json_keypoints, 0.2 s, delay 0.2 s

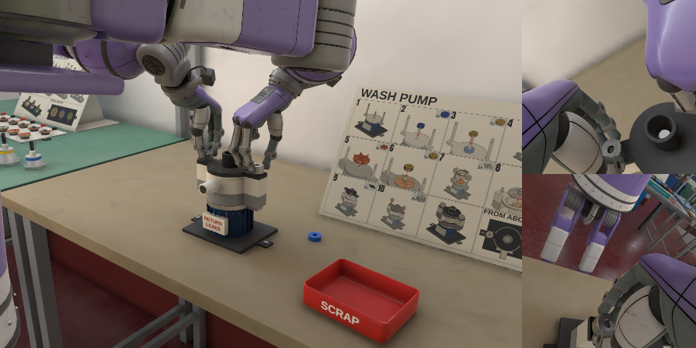R 469 -62 157, 0 1 -100, -92 40 1, 18, tips 16 30 124, 23 62 125, 6 63 125, -10 43 55. L 469 62 157, 0 -1 -100, -97 -22 0, 18, tips 15 -30 124, 24 -62 125, 6 -63 125, -10 -43 56. Base. Camera -167 -525 416, 77 55 -33, 59 -81 3
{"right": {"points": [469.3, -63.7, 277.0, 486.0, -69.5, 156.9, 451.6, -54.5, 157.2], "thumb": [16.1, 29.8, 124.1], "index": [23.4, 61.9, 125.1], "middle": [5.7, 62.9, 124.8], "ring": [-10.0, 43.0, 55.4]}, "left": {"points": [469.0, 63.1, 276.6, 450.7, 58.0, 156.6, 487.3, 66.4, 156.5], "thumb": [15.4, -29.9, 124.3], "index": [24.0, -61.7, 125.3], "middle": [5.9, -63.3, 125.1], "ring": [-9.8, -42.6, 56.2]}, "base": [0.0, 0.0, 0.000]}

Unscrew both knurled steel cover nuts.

{"right": {"points": [468.7, -60.4, 276.9, 478.9, -63.4, 156.9, 457.4, -57.0, 157.0], "thumb": [13.6, 42.0, 120.7], "index": [22.6, 56.9, 123.4], "middle": [5.6, 57.1, 122.7], "ring": [-10.0, 43.1, 55.3]}, "left": {"points": [468.4, 63.7, 276.4, 457.6, 59.9, 156.4, 479.2, 67.5, 156.4], "thumb": [15.6, -41.7, 121.0], "index": [22.6, -55.5, 123.1], "middle": [5.7, -57.4, 122.6], "ring": [-10.3, -43.1, 55.7]}, "base": [0.0, 0.1, 0.000]}
